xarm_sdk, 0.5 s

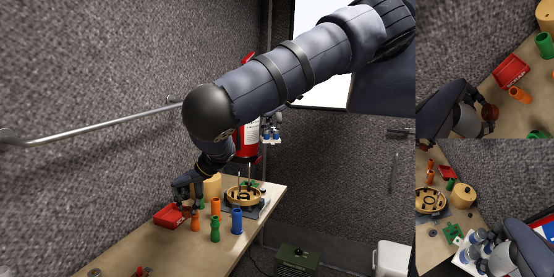R 485 -294 978, 0 0 -100, 80 60 0, 13, tips 16 28 124, 15 65 125, 6 45 62, -10 43 56, -22 42 51. L 492 258 870, -2 17 -99, -99 -11 0, 15, tips 15 -25 124, 15 -67 125, 6 -45 63, -10 -43 56, -22 -42 51. Base. Camera -20 852 1305, 57 -78 -27, -81 -58 -2
right.set_servo_cartesian([485.2, -294.2, 977.9, 179.9, 0.0, 126.7])
right.set_gripper_position(112)
right.move_thumb(15.9, 27.6, 123.9)
right.move_index(15.4, 65.1, 125.0)
right.move_middle(6.3, 45.4, 62.4)
right.move_ring(-9.9, 42.9, 55.7)
right.move_little(-21.8, 41.6, 51.1)
left.set_servo_cartesian([492.1, 257.7, 869.9, -179.8, 9.8, -83.6])
left.set_gripper_position(137)
left.move_thumb(14.8, -25.1, 124.1)
left.move_index(14.8, -66.7, 124.9)
left.move_middle(6.5, -44.5, 63.0)
left.move_ring(-10.0, -43.4, 55.6)
left.move_little(-21.8, -41.5, 50.5)
base.move(0.0, 0.0, 0.0)

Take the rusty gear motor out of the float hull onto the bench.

right.set_servo_cartesian([485.1, -294.3, 978.6, 179.9, 0.0, 126.7])
right.set_gripper_position(0)
right.move_thumb(15.9, 44.6, 118.9)
right.move_index(17.7, 49.4, 120.0)
right.move_middle(6.3, 45.0, 62.6)
right.move_ring(-10.0, 43.1, 55.3)
right.move_little(-21.4, 41.6, 51.2)
left.set_servo_cartesian([493.6, 275.0, 805.6, -179.3, 9.8, -83.0])
left.set_gripper_position(0)
left.move_thumb(16.1, -41.5, 120.0)
left.move_index(17.1, -51.9, 120.8)
left.move_middle(6.5, -44.6, 63.0)
left.move_ring(-10.1, -43.6, 55.5)
left.move_little(-21.4, -41.6, 50.5)
